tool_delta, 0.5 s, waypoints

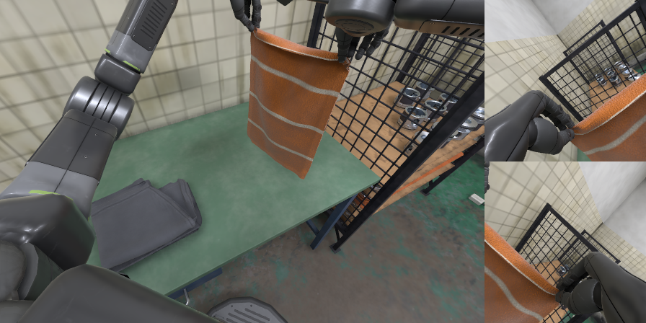R 207 176 446, 21 90 38, 45 -43 78, 0, tips 16 39 125, 22 53 126, 5 51 124, -12 47 121, -28 49 109. L 26 177 620, 33 90 28, -69 43 -59, 0, tips 16 -41 124, 22 -54 126, 5 -55 127, -13 -47 122, -28 -49 109. Base. Head 20 49. Camera 1480, 0 75 66, 100 0 0

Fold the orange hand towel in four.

R490534520497500500501t504540477i497474488m500492495r500500500l501499500 L496466520503500500500t504464479i496523489m500514493r500499500l500500500 B500500500 E499499
